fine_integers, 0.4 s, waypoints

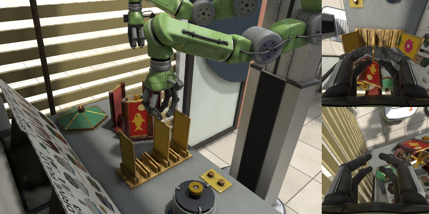R 417 -388 288, 0 1 -100, 11 99 0, 15, tips 18 -16 147, 18 16 147, -18 16 147, -18 -15 147. L 530 79 205, -1 0 -100, 98 18 -1, 15, tips 18 16 146, 18 -16 146, -18 -15 146, -18 15 146. Base. Camera 841 677 610, -40 -77 -50, -89 46 1
41718,-38773,28765,-1719,-31324,-77,1517,1802,-1555,14691,1842,1562,14665,-1842,1603,14670,-1842,-1520,14705,53000,7896,20509,-20040,-24094,167,1519,1816,1559,14613,1842,-1559,14635,-1842,-1525,14593,-1842,1519,14646,0,0,0

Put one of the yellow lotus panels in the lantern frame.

41719,-38773,28764,-1720,-31324,-79,1468,1800,-1553,14695,1842,1510,14711,-1842,1682,14608,-1842,-1507,14709,52344,7599,16607,-20228,-24098,-314,1495,1814,1514,14657,1842,-1534,14677,-1842,-1515,14598,-1842,1530,14642,3,-17,-4
